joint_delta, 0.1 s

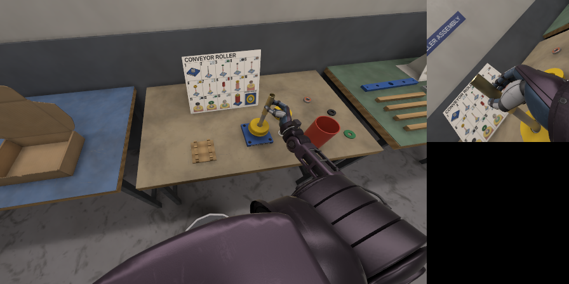R joints -20 45 9 94 63 11 73, 473 -418 225, 87 50 0, 50 -87 0, 20, tips 12 22 104, 19 54 105, 5 54 105, -8 36 47, -18 35 43. Torso joints 767. Base. Camera 114 -28 693, 49 -18 -85, -36 -93 0

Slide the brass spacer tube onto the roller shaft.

R540525383403465608561485t502516495i499492498m499493498r500501500l500500500 B500500500
